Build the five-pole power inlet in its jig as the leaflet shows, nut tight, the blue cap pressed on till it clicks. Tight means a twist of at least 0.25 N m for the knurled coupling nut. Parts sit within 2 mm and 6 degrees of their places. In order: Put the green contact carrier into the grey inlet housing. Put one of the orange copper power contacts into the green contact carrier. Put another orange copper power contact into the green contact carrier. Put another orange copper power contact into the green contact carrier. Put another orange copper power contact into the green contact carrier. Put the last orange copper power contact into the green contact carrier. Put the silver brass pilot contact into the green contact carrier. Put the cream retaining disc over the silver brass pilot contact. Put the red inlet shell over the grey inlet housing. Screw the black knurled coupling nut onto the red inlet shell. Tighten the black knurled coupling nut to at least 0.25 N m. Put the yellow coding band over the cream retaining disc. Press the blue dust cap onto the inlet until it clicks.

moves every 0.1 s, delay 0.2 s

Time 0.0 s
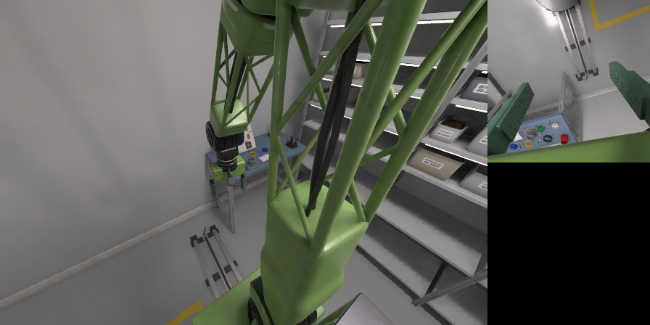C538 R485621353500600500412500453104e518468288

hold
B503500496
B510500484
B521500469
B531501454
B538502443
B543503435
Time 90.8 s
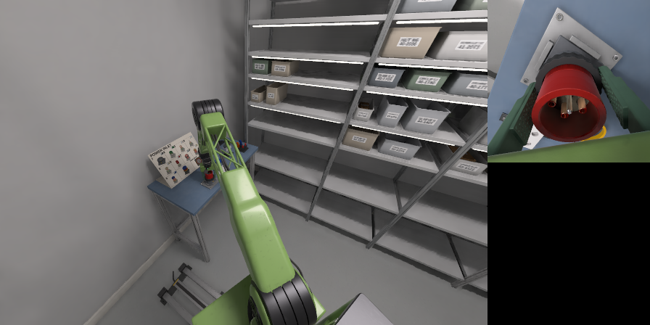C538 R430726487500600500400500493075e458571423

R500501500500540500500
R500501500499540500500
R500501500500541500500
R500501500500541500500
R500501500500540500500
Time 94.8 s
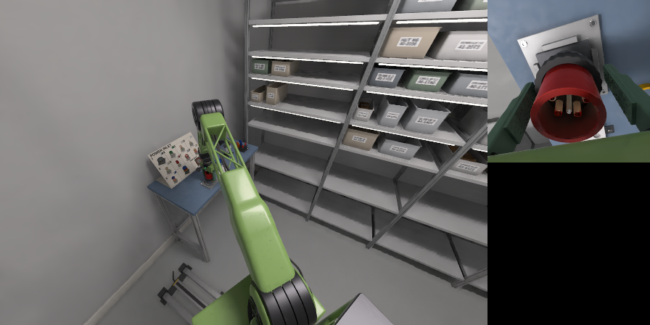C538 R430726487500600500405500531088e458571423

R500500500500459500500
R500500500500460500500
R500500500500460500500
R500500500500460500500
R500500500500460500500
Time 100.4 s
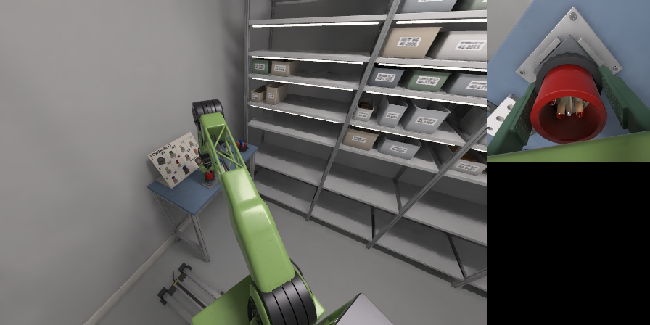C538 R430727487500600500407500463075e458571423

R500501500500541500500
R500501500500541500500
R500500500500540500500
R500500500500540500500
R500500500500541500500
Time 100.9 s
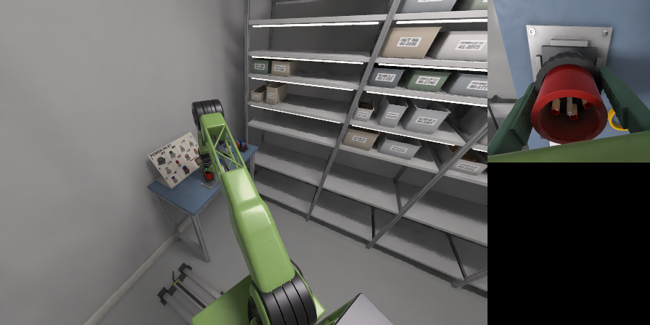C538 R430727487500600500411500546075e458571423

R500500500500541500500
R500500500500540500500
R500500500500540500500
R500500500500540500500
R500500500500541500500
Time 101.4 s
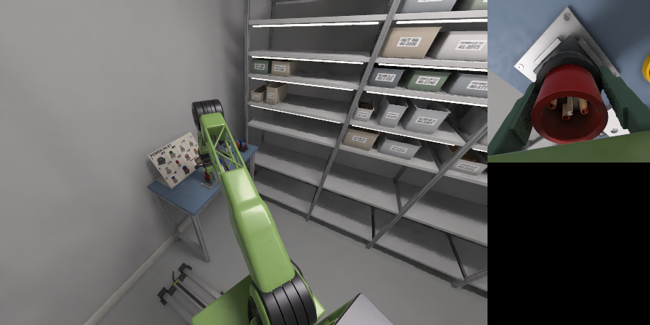C538 R430727487500600500468500595075e458571423

R500500500500541500500
R500500500500540500500
R500500500500540500500
R500500500500540500500
R500500500500539500500
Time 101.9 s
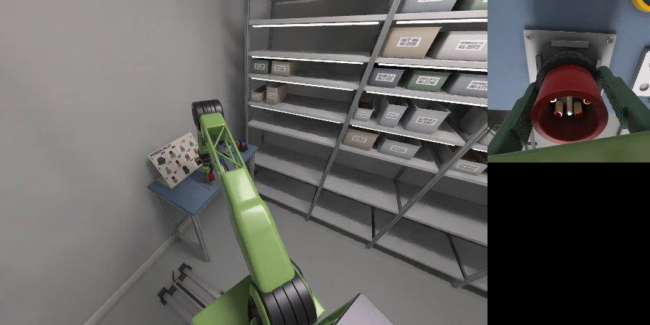C538 R430727487500600500537500593075e458571423

R500500500500534500500
R500500500500527500500
R500500500500515500500
hold
hold
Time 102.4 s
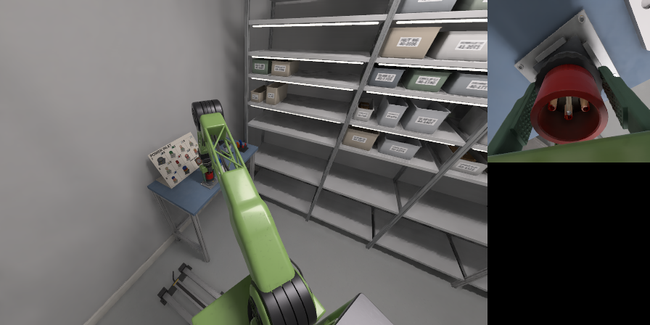C538 R430727487500600500580500560075e458571423

R500500500500500500513
hold
hold
hold
R500500500500498500500
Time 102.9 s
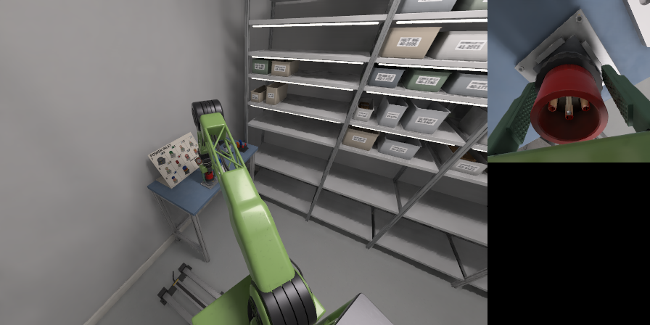C538 R430727487500600500580500560088e458571423

R500500500500487500500
R500500500500475500500
R500500500500466500500
R500500500500462500500
R500500500500460500500
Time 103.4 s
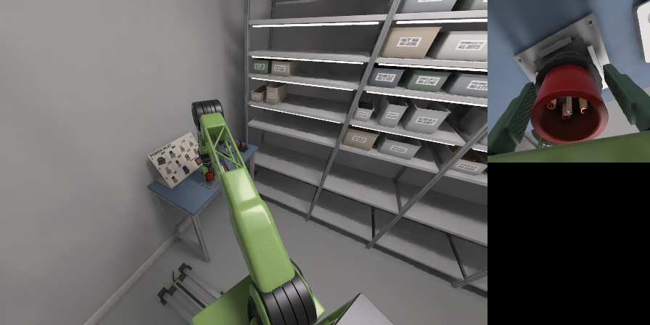C538 R430727487500600500556500583088e458571423

R500500500500459500500
R500500500500460500500
R500500500500460500500
R500500500500460500500
R500500500499460500500
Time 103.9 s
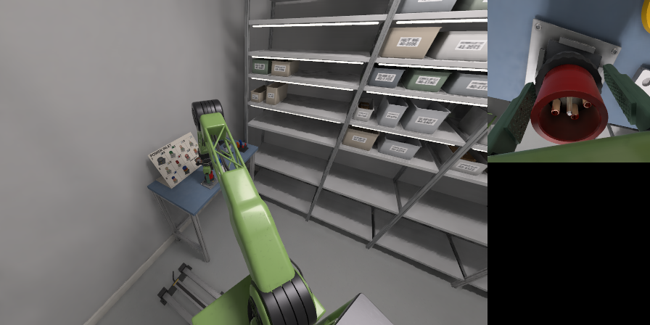C538 R430727487500600501482499598088e458571423

R500500500499459500500
R500500500500459500500
R500499500500460500500
R500500500500460500500
R500500500500460500500
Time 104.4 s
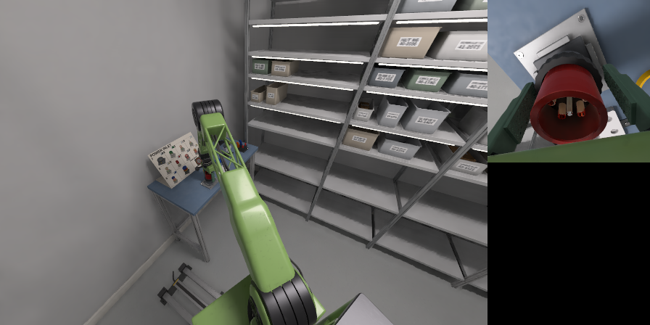C538 R430727487500600500414500552088e458571423

R500500500500460500500
R500500500500459500500
R500500500500459500500
R500500500500460500500
R500500500500460500500
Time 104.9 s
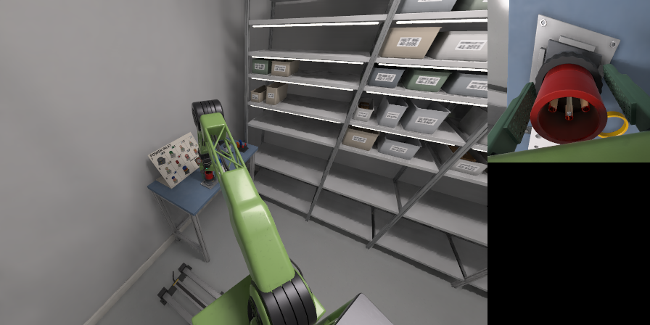C538 R430727487500600500401500484088e458571423

R500500500500460500500
R500500500500460500500
R500500500500459500500
R500500500500459500500
R500500500500460500500
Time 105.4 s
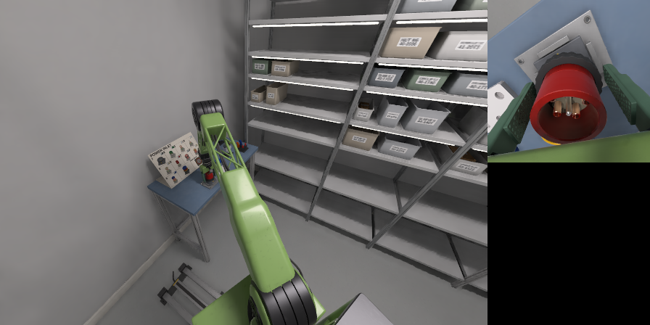C538 R430727487500600500441500420088e458571423

R500500500500460500500
R500500500500460500500
R500500500500460500500
R500500500500459500500
R500500500500459500500
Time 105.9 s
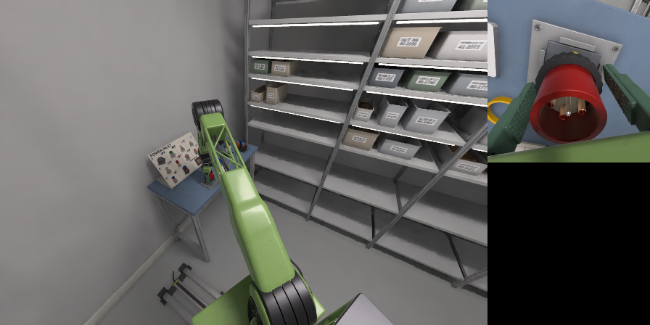C538 R430727487500600500513500401088e458571423

R500500500500460500500
R500500500500460500500
R500500500500460500500
R500500500500460500500
R500500500500460500500
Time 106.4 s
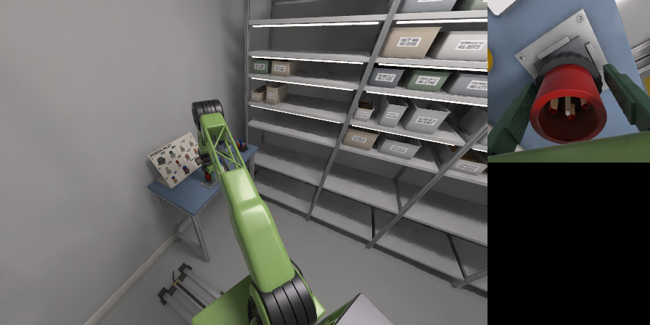C538 R430727487500600500579500439088e458571423

R500500500500460500500
R500500500500461500500
R500500500500466500500
R500500500500474500500
R500500500500485500500
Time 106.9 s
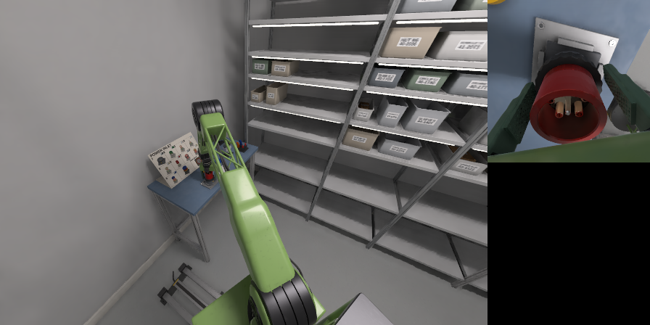C538 R430727487500600500600500507088e458571423

hold
hold
R500500500500500500460
R500500500500500500460
R500500500500501500460
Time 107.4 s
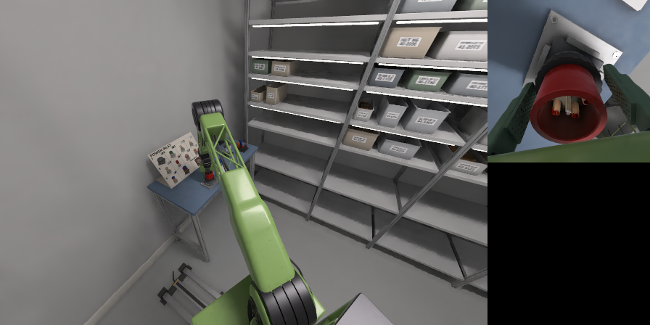C538 R430727487500600500598500521082e458571423

R500500500500501500460
R500500500500500500490
R500500500500500500490
R500500500500500500490
hold
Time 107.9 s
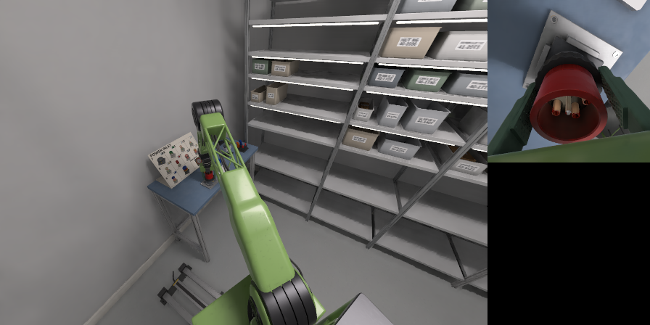C538 R430727487500600500598500520075e458571423

R500501500500502500500
R500501500500512500500
R500501500500523500500
R500501500500532500500
R500501500500538500500
R500501500500540500500
R500501500500540500500
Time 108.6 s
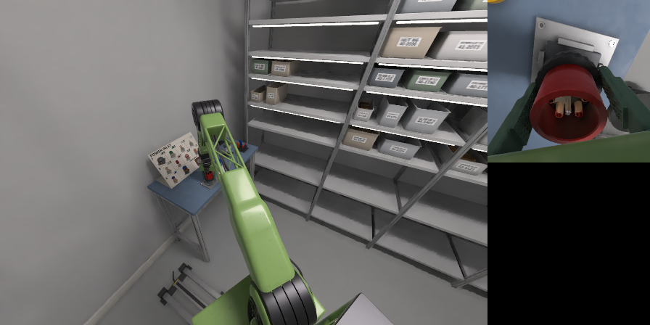C538 R430727487500600500598500481075e458572423

R500501500500539500500
R500501500500536500500
R500500500500532500500
R500500500500524500500
R500500500500517500500
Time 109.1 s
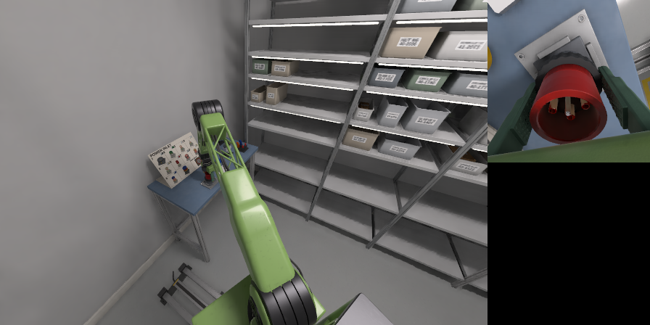C538 R430727487500600500557500418075e458572423

R500500500500514500500
R500500500500514500500
R500500501500514500500
R500500501500514500500
R500500501500515500500
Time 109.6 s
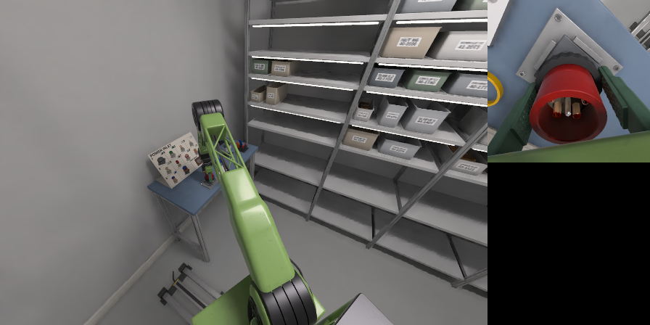C538 R430727487500600500531500405075e458572424

R500500501500515500500
R500500501500512500500
R500500501500509500500
hold
hold
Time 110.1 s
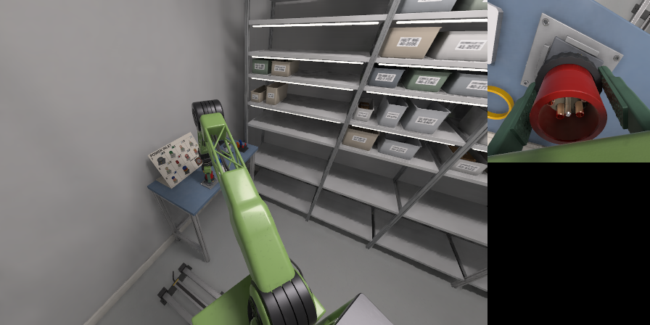C538 R430727487500600500514500401075e458572424

R500500501500504500513
hold
hold
hold
hold
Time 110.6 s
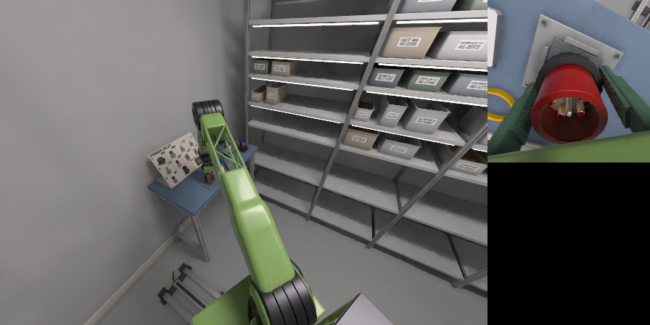C538 R430727487500600500511500401088e458572424

R500492500
R500479500
R500465500
R500456500500500499494
R499456504501496497500
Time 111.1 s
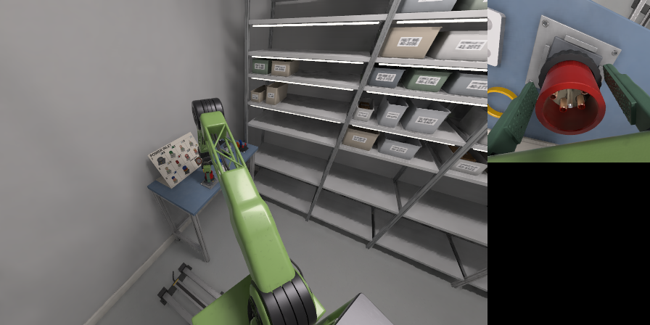C538 R430719487500600500510500401088e459565421

R498464509501492494500
R497481513501489491500
R496496516502487489500
R496503517503486489500
R496505517503486489500
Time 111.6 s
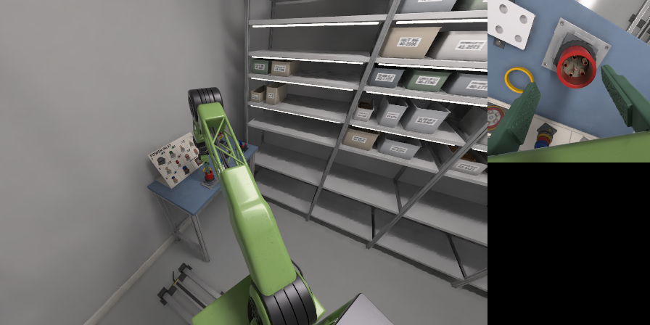C538 R429703491510599502523500403082e457559416

R497505517504486489500
R496504518505486490500
R495504518506486491500
R495504518506486491500
R495504518506486490500
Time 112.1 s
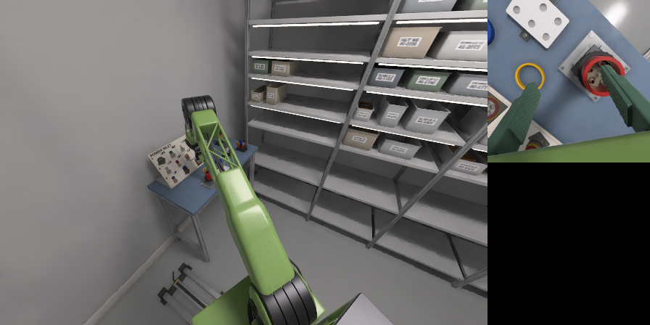C538 R427705501527595514548500412082e449568417

R495503519507486491500
R494504519508486492500
R494504518508486492500
R494503518508486492500
R494503519509486493500
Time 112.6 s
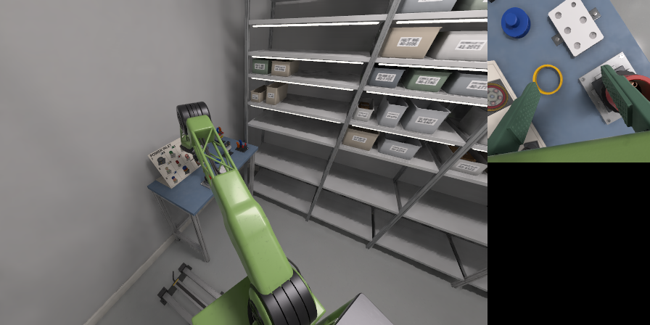C538 R424707511536587534569500428082e443574417

R493503519510486493500
R492504519510486493500
R491511518509486495500
R492520516508487496500
R495532511506491497500
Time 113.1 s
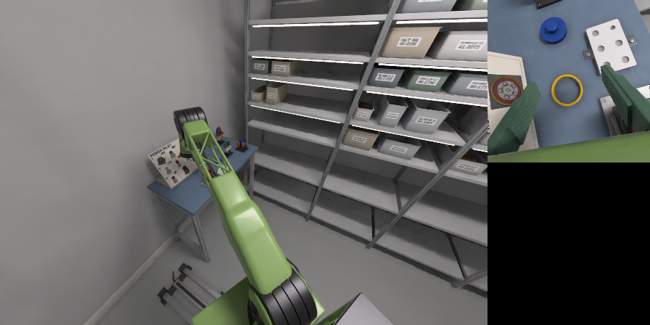C538 R420709522535575557586500449082e439580417

R497539505504496499500
R499537501
R500528500500499500500
R500517499
hold
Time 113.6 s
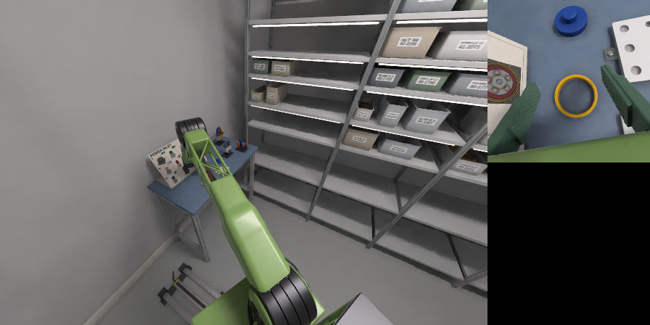C538 R418727525530569566591500458082e437595421

hold
hold
R501508500
R500515500
R500515500
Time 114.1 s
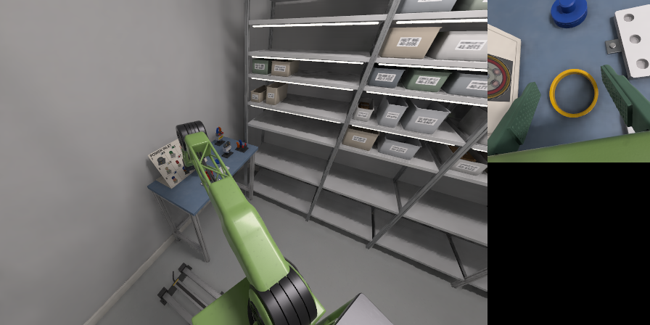C538 R418729525530569566591500459082e436597422

R500509500
R500504500
hold
hold
R500501500500500500460
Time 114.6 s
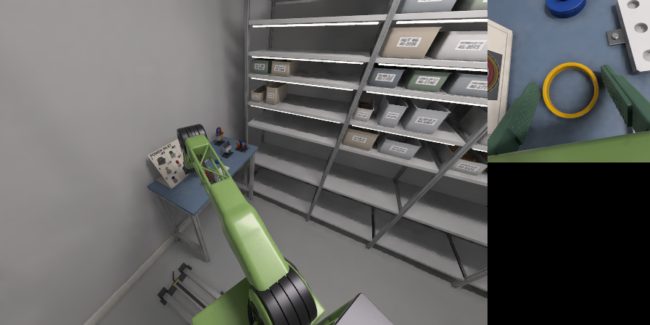C538 R418735525530569566591500459082e436600423

R500500500500500500460
R500500500500500500460
R500500500500500500460
R500500500500500500490
R500500500500500500490
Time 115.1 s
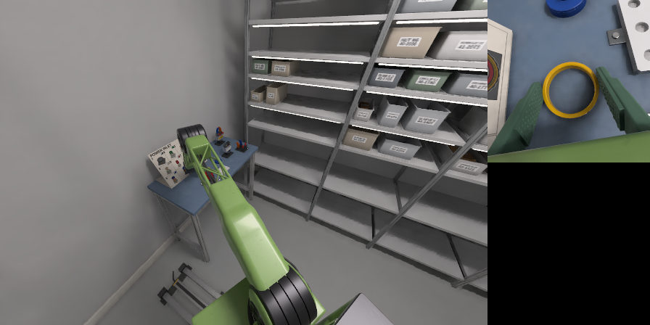C538 R418735525530569566591500459069e436601423

R500500500500500500490
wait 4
R500489500
R500476499
R501463497
R502457493500498500500
